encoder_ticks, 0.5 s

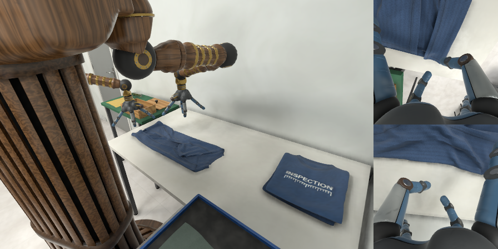R joints 34 84 -108 92 83 -72 31, 709 -142 150, 0 0 -100, 88 48 0, 43, tips 0 -31 179, 146 0 158, 0 31 179, -145 0 159. L joints 50 79 -113 109 73 -72 98, 595 212 98, -2 -2 -100, -83 -56 3, 40, tips 0 29 179, 146 0 158, 0 -30 179, -146 0 158. Torso joints 446. Base. Camera -422 -579 694, 83 31 -47, 31 -95 -8
2440,3007,819,3095,2992,1228,2402,43,0,-31,179,146,0,158,0,31,179,-145,0,159,2616,2948,760,3286,2878,1233,3161,40,0,29,179,146,0,158,0,-30,179,-146,0,158,446,0,0,2048

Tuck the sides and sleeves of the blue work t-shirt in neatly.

2440,3007,819,3095,2992,1228,2402,42,0,-31,179,146,0,158,0,31,179,-147,0,157,2564,2950,768,3229,2890,1241,3009,38,0,29,179,147,0,158,0,-29,179,-146,0,158,446,0,0,2048
